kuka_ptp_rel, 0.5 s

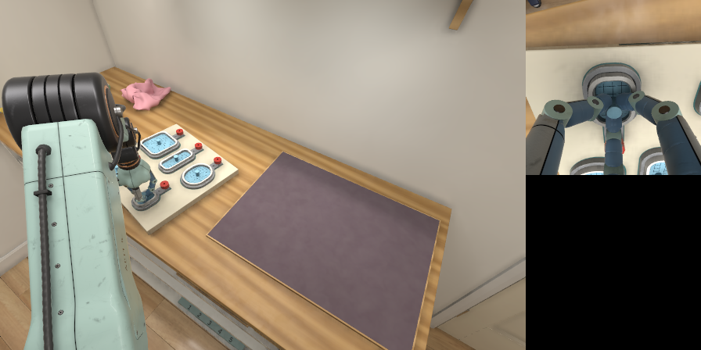R joints -53 53 80 -4 41 9, 355 492 874, 2 5 -100, 68 73 5, 7, tips 0 -10 145, 10 6 146, -10 7 146. Torso joints 318. Base. Camera 79 -93 1551, 60 34 -72, 53 -85 4

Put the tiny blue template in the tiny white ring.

GRIP(20.8)
SET_thumb({thumb_x 0.0, thumb_y -27.4, thumb_z 12.1})
SET_index({index_x 33.6, index_y 19.2, index_z 19.7})
SET_middle({middle_x -31.7, middle_y 18.5, middle_z 18.7})
